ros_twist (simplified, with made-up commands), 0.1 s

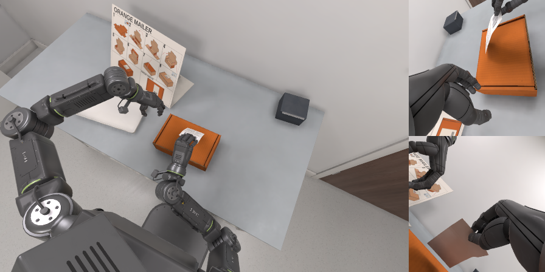R 443 65 180, 84 1 -55, 54 20 82, 0, tips 13 36 104, 17 45 105, 3 43 105, -10 40 101, -23 41 92. L 481 244 158, -14 10 -98, -60 78 17, 40, tips 12 -13 104, 17 -65 105, 4 -65 105, -11 -66 102, -23 -68 92. Base. Camera 215 -93 851, 36 15 -92, 43 -90 2

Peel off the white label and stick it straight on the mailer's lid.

right_twist: {linear: {x: 0.003, y: -0.004, z: -0.001}, angular: {x: 0.00, y: 0.00, z: 0.00}}
right_gripper: {position: 0.000}
right_thumb: {thumb_x: 0.000, thumb_y: 0.000, thumb_z: 0.000}
right_index: {index_x: 0.000, index_y: 0.000, index_z: 0.000}
right_middle: {middle_x: 0.000, middle_y: 0.000, middle_z: 0.000}
right_ring: {ring_x: 0.000, ring_y: 0.000, ring_z: 0.000}
right_little: {little_x: 0.000, little_y: 0.000, little_z: 0.000}
left_twist: {linear: {x: 0.000, y: 0.000, z: 0.000}, angular: {x: 0.00, y: 0.00, z: 0.00}}
left_gripper: {position: 0.040}
left_thumb: {thumb_x: 0.000, thumb_y: 0.000, thumb_z: 0.000}
left_index: {index_x: 0.000, index_y: 0.000, index_z: 0.000}
left_middle: {middle_x: 0.000, middle_y: 0.000, middle_z: 0.000}
left_ring: {ring_x: 0.000, ring_y: 0.000, ring_z: 0.000}
left_little: {little_x: 0.000, little_y: 0.000, little_z: 0.000}
cmd_vel: {linear: {x: 0.000, y: 0.000}, angular: {z: 0.00}}
